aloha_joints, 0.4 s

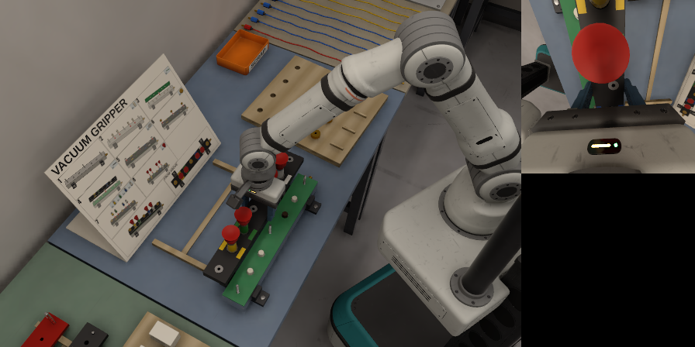R joints -58 30 108 0 42 -61, 326 431 114, 0 0 -100, 87 49 0, 56. Torso joints 489. Base. Camera -238 788 1177, 49 -32 -81, -54 -84 0
[-1.019, 0.518, 1.891, -0.006, 0.733, -1.057, 0.51, 0.489, 0.000, 0.000, 0.000]

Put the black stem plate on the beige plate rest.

[-0.944, 0.679, 1.630, -0.004, 0.828, -1.131, 0.42, 0.489, 0.000, 0.000, 0.000]
